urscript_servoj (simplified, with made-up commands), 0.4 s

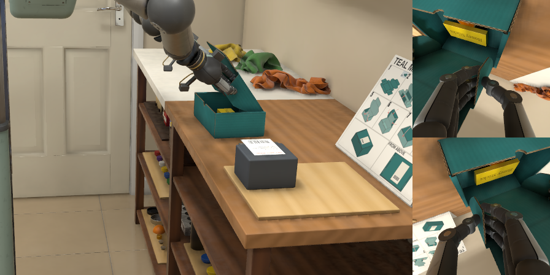R joints 66 52 -107 123 5 -52 17, 554 -98 1023, 75 30 -58, -12 94 33, 0, tips 0 -9 144, 23 8 146, 0 7 146, -23 6 146. L joints 62 53 -102 123 4 -52 15, 554 100 1025, 76 -30 -58, 12 93 -34, 0, tips 0 8 145, 23 -8 146, 0 -8 147, -23 -9 146. Torso joints 885. Base. Camera -8 -1859 1489, 26 91 -32, 97 -25 5
right: servoj([1.1574, 0.9022, -1.8707, 2.1390, 0.0805, -0.9090, 0.3014])
right: rq_move(255)
right: set_thumb([0.000, -0.009, 0.144])
right: set_index([0.023, 0.008, 0.146])
right: set_middle([0.000, 0.007, 0.146])
right: set_ring([-0.023, 0.006, 0.146])
left: servoj([1.0874, 0.9197, -1.7865, 2.1415, 0.0681, -0.9027, 0.2646])
left: rq_move(255)
left: set_thumb([0.000, 0.008, 0.145])
left: set_index([0.023, -0.008, 0.146])
left: set_middle([0.000, -0.008, 0.147])
left: set_ring([-0.023, -0.009, 0.146])
set_torso([0.885])
set_base([0.000, 0.000, 0.0000])

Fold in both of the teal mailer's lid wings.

right: servoj([0.9983, 0.8581, -2.0007, 2.0689, 0.7190, -0.7740, -0.2315])
right: set_thumb([0.000, 0.002, 0.139])
right: set_index([0.023, -0.002, 0.141])
right: set_middle([0.000, 0.002, 0.144])
right: set_ring([-0.023, 0.002, 0.144])
left: servoj([0.9284, 0.8724, -1.9152, 2.0687, 0.6998, -0.7649, -0.2678])
left: rq_move(254)
left: set_thumb([0.000, -0.004, 0.140])
left: set_index([0.023, 0.001, 0.142])
left: set_middle([0.000, 0.001, 0.143])
left: set_ring([-0.023, -0.004, 0.144])
set_base([0.000, 0.000, 0.0001])
